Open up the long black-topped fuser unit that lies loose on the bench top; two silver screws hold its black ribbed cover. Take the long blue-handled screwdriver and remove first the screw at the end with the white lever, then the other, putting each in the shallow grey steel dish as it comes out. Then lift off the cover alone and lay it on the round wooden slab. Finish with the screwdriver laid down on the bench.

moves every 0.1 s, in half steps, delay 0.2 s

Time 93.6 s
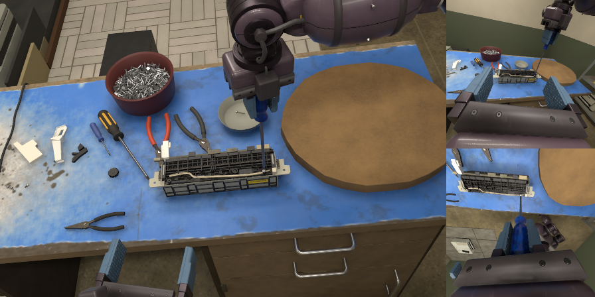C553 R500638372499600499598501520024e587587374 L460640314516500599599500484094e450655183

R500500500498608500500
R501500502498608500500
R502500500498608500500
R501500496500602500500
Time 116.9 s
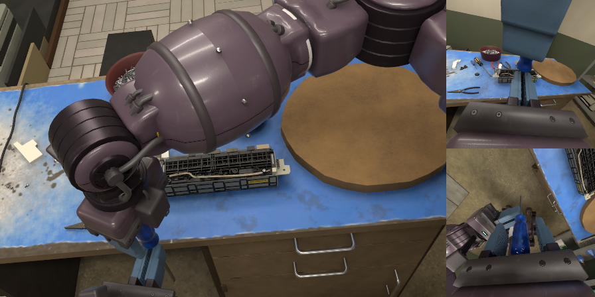C553 R461626314500600501541500591052e538580354 L461640314516500599599500484004e450655183

R514436520502498507500
R527458542506496516500
R541482566510496525500
R552506579511496532478
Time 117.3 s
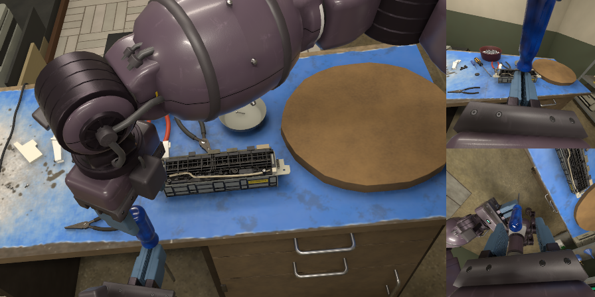C553 R463612316496600502540500591052e540574355 L461640314516500599599500484004e450655183

R552524579511494532500
R548542572512494528500
R544560563512496526500
R544570556510496525500
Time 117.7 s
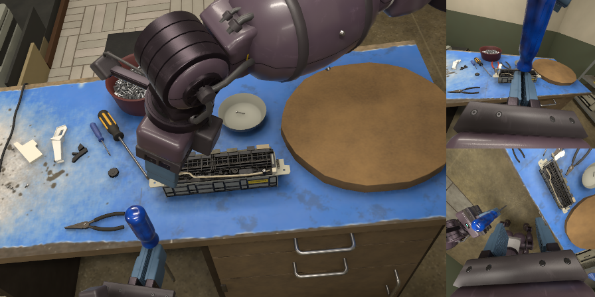C553 R473615333473596509537502593052e560575367 L461640314516501599599500484004e450655183

R544576556508496525500
R542576556508496525500
R542578554510496525500e587536507
R542576554510496525500
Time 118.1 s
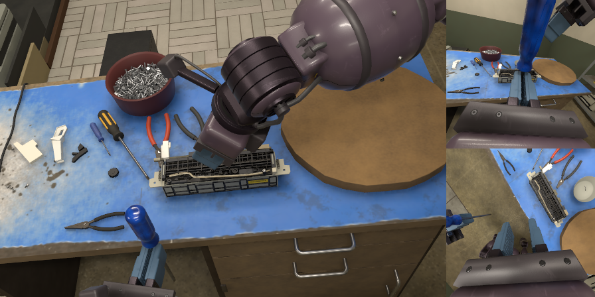C553 R482630345455588514534502594030e580583373 L461640314516501599599500484004e450655183

R544574554511496523500
R545578552509496523500
R542576554508496525500
R543574552509496523500
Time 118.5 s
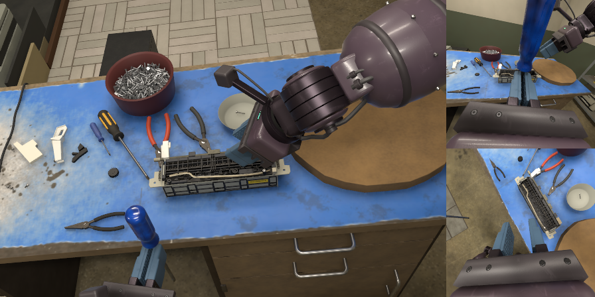C553 R490644356441579518531501595030e598592374 L461640314516500599599501484004e450655183

R537572549509496521500e555544485
R525570541508496518500e541552484
R509564529505498512500e525568482
R498558518502500507500e511576482
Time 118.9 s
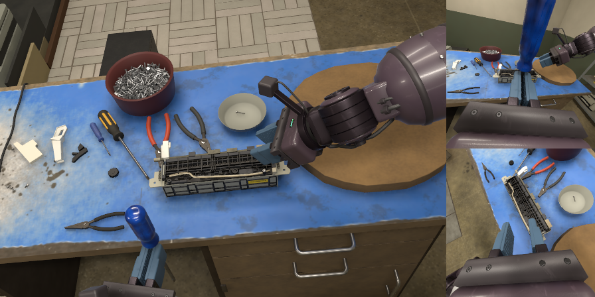C553 R499662368427565521527500596030e613602372 L461640314516500599599501484004e450655183

R487552509e498570483
R486544505e492556483
R489528503e493538488
R493516502e496524493
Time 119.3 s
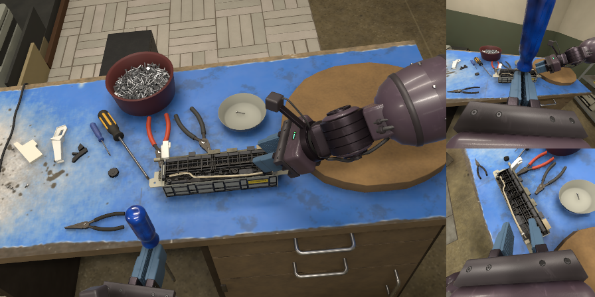C553 R499674371424561521526500596030e616616368 L461640314516501599599500484004e450655183

hold
hold
hold
hold
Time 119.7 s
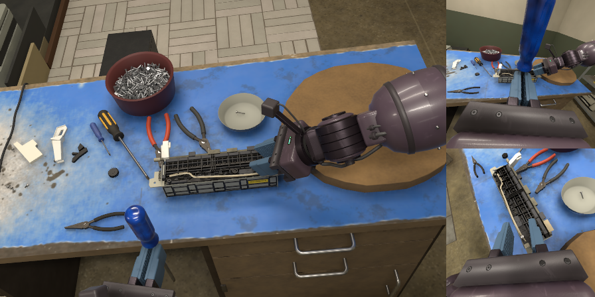C553 R497678372424561521527500596030e614622366 L460640314516501599599500484004e450655183

hold
hold
R500510498500500500486
R499520498e500524490
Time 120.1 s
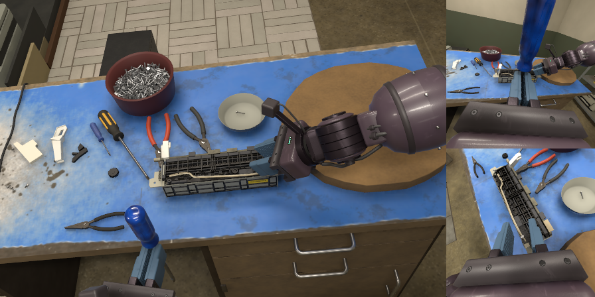C553 R497678372424561521527500596030e614622366 L461640314516501599599500484004e450655183

R499522498e501528486
R500516500e503522488
R500512500
R502512500
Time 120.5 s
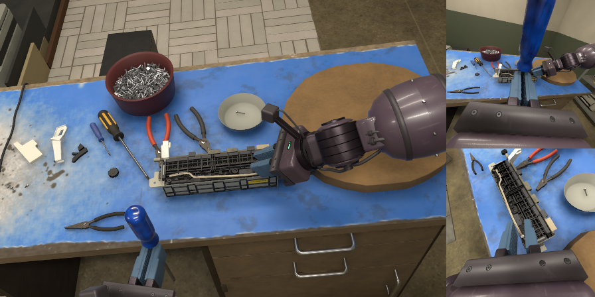C553 R497681372424561521527500596016e615626364 L461640314516500599599500484004e450655183

hold
hold
hold
hold
R500506500
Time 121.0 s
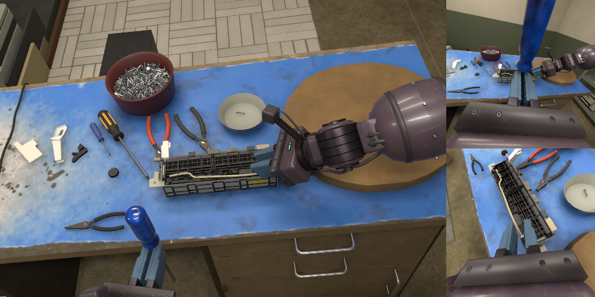C553 R497681372423560521526499596016e615627364 L461640314516500599599500484004e450655183

R502502500499500498495
R500502500
hold
hold
R502502500500500500497
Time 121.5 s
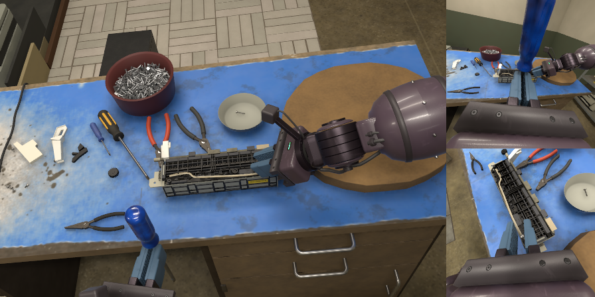C553 R497681372424561521526500596011e615627364 L461640314516500599599500484004e450655183

hold
R500502500500500500497
hold
hold
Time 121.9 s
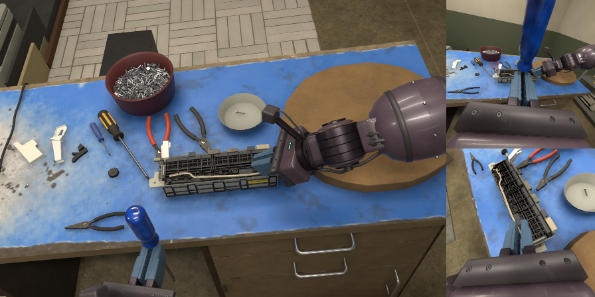C553 R497681371424561521526500596007e615627364 L461640314516500599599500484004e450655183

hold
R500498500
R500494500498500500504
R500484500
R500474500
R500466500
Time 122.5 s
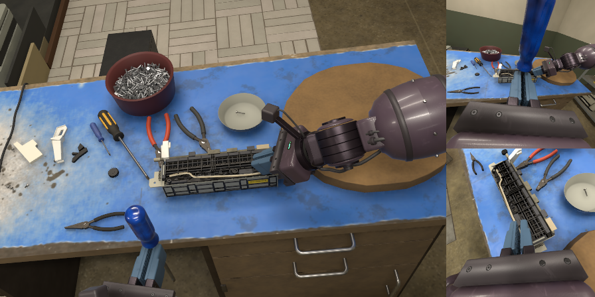C553 R497680372424561521526500596005e615627364 L461640314516500599599500484004e450655183

R500460502
R498452510500502500500
R494450523e496458517
R488468555499504498500
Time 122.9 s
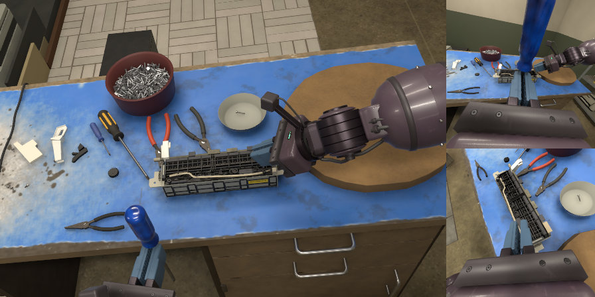C553 R497673372424561521527500596005e616622366 L461640314516500599599500484004e450655183

R483488584499508496500
R480498598499508496500
R480500598499508496500
R480500598499510496500e451472513
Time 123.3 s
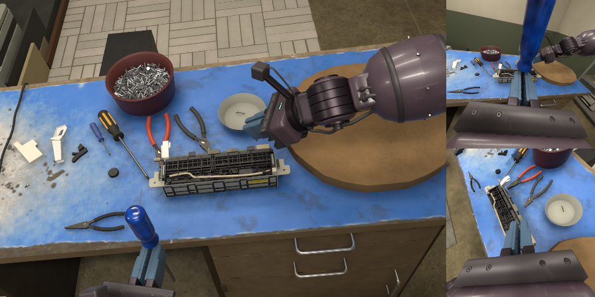C553 R494667385426563524531500595005e612614369 L461640314516501599599500484004e450655183

R480504598499510496500
R480504594499508496500
R483510584499508496500
R488522565499506498500
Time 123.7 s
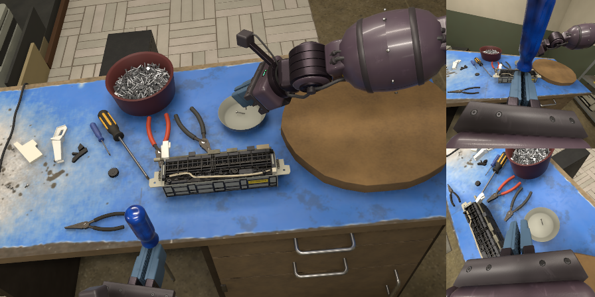C553 R489667404429565527536500593005e602609372 L461640314516500599599500484004e450655183

R491536543
R497548522500502498500
R500552508
R500542500
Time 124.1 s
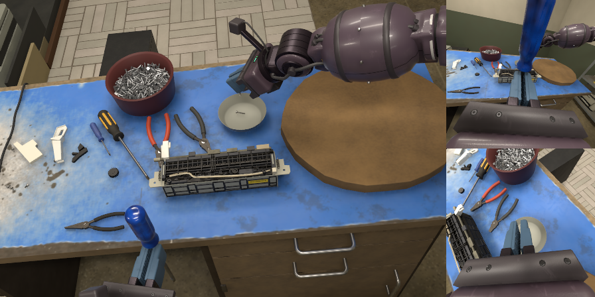C553 R486672419431567529539500592005e591610371 L461640314516501599599500484004e450655183

R500526500
R500512500
hold
hold
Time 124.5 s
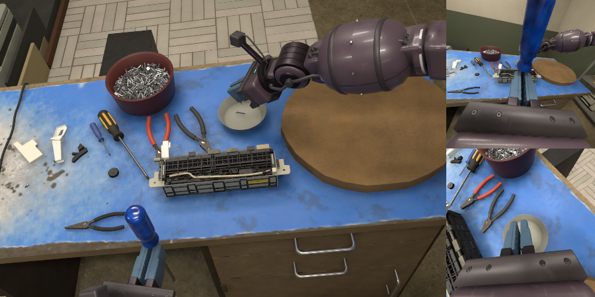C553 R486681420432567530540500592005e588615370 L461640314516500599599500484004e450655183

hold
R499508498
R495518495
R492530492
R492536492
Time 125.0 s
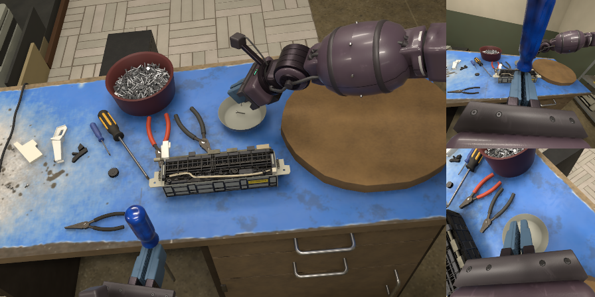C553 R486682420432567530540500592005e588616369 L461640314516500599599500484004e450655183

R497532495
R499524498
R500514502
R500508500500500500515
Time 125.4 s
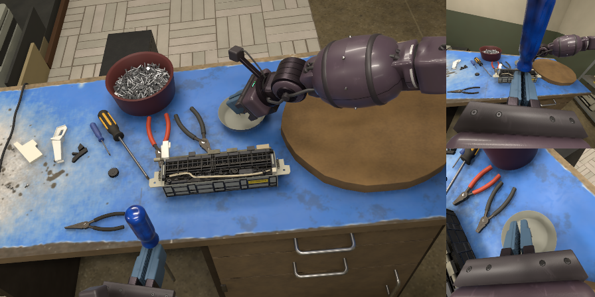C553 R484689418432567530540500592005e585620368 L461640314516501599599500484004e450655183

R500504500
hold
hold
hold
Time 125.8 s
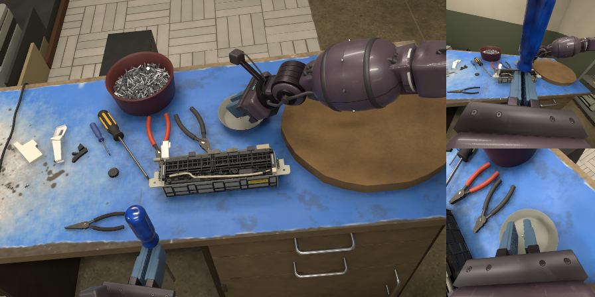C553 R484690418432567530540500592020e584621367 L461640314516500599599500484004e450655183

hold
hold
hold
R500484500
R500466500
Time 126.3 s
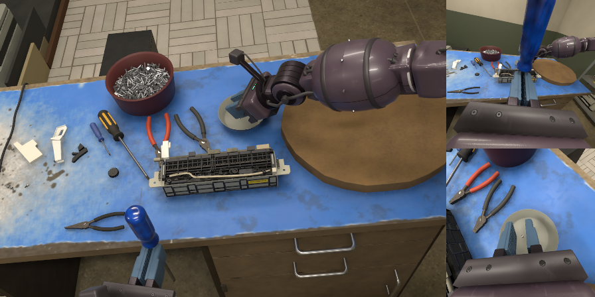C553 R484690418432567530540500592020e584621367 L461640314516500599599500484004e450655183

R500436500e519458515
R501416496500500500540e526446519
R498412485500496502540e529448517
R492430467500490502540
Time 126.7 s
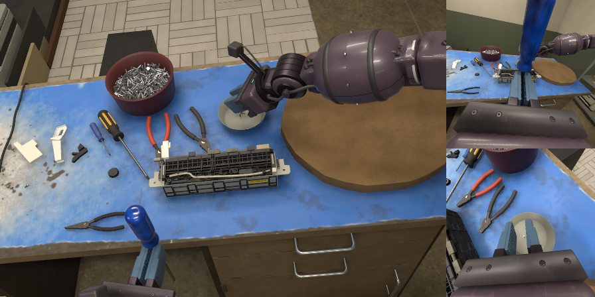C553 R484683418432567530540500592020e587617369 L461640314516500599599500484004e450655183

R482456442503482503535
R476478416503474505500
R473496401503468505500
R471500396505466505500
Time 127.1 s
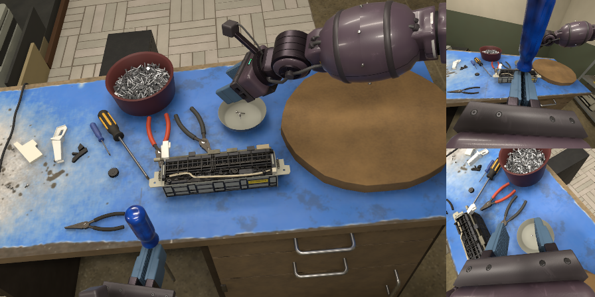C553 R482668411429566526534499594056e592608372 L461640314516500599599500484004e450655183

R472504392503466505500e496502499
R472506396502468507500e492502500
R477516418503474505500e486510497
R484532442501482502500e485518494
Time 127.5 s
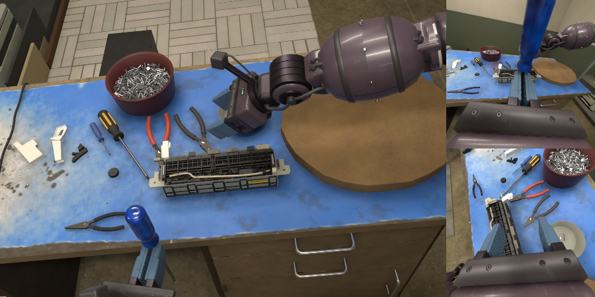C553 R477667389422562509510498599062e593609372 L461640314516500599599500484004e450655183

R493542471e487520495
R499548489
R500538498
R500522500
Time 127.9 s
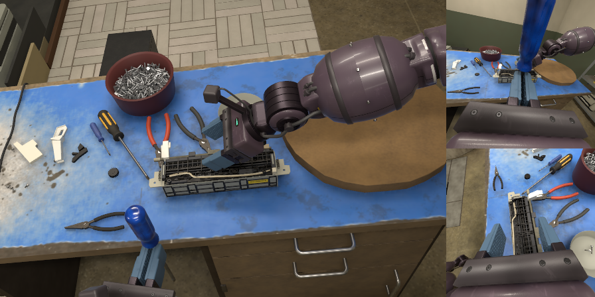C553 R474673375420560499496496600062e590612371 L461640314516501599599500484004e450655183

hold
R500502500500498500500
hold
hold
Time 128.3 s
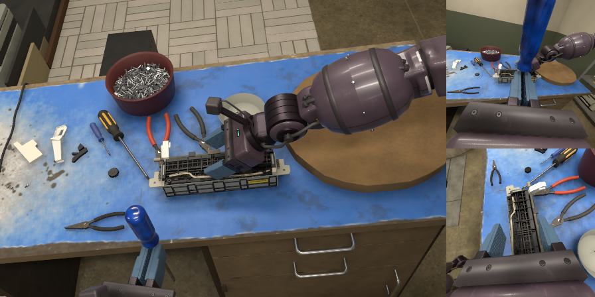C553 R474679375420560499497497600062e589615370 L461640314516500599599501484004e450655183

hold
R500506500
R500514500
R502518500
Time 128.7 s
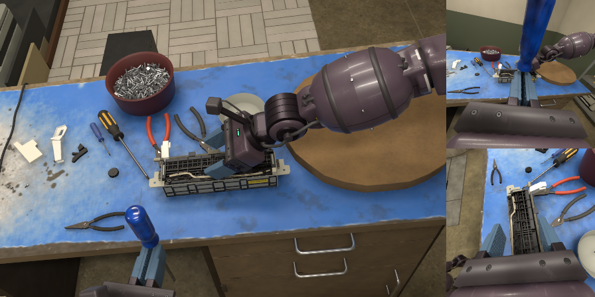C553 R474679375420560499496497600062e589614370 L461640314516500599599500484004e450655183

R501514502
R500510502
R500506500
R500506498
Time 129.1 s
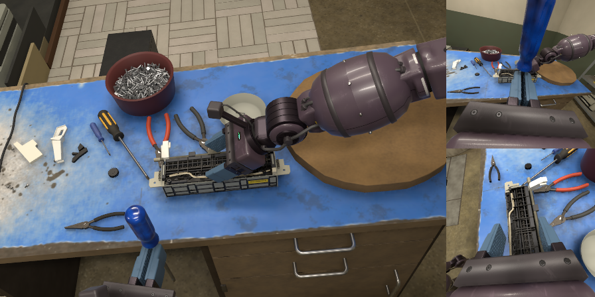C553 R474682376420560499496497600062e588616369 L461640314516501599599500484004e450655183

hold
hold
R500504498
R500502498
R500500498
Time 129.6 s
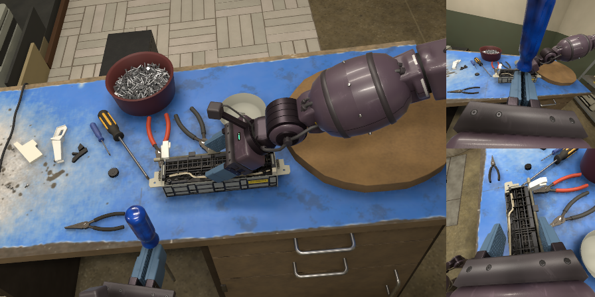C553 R474682376420560499496496600062e588616369 L461640314516500599599500484004e450655183

hold
hold
R500500500500500500460
R500500500500500500460
R500500500500500500460
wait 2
R500502500500500500490
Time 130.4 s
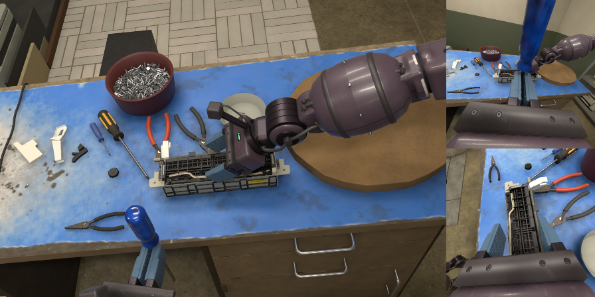C553 R474682375420560499496496600061e588616369 L461640314516500599599500484004e450655183

R500502500500500500490
R500502500498500500490
hold
hold
